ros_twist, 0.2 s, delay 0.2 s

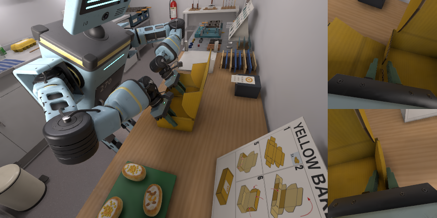R 497 -120 44, 58 3 -82, 6 -100 0, 23. L 480 119 37, 66 4 -75, 7 -100 1, 26. Base. Camera 645 -554 533, -31 68 -67, 94 33 -9

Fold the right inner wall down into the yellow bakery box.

right_twist: {linear: {x: 0.000, y: -0.001, z: -0.001}, angular: {x: 0.00, y: -0.03, z: 0.02}}
right_gripper: {position: 0.010}
left_twist: {linear: {x: 0.000, y: 0.000, z: 0.000}, angular: {x: 0.00, y: 0.00, z: 0.00}}
left_gripper: {position: 0.026}
cmd_vel: {linear: {x: 0.000, y: 0.000}, angular: {z: 0.00}}
